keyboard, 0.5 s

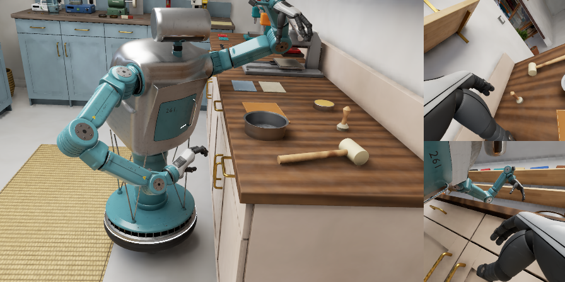R -13 651 1154, 53 48 70, 45 -86 25, 52, tips 15 14 125, 21 80 125, 4 81 125. L 298 219 1299, 19 97 -17, -71 26 65, 96, tips 15 12 123, 21 -106 124, 4 -106 125. Camera 965, 3 44 90, 100 -6 0

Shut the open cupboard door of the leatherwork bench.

esc
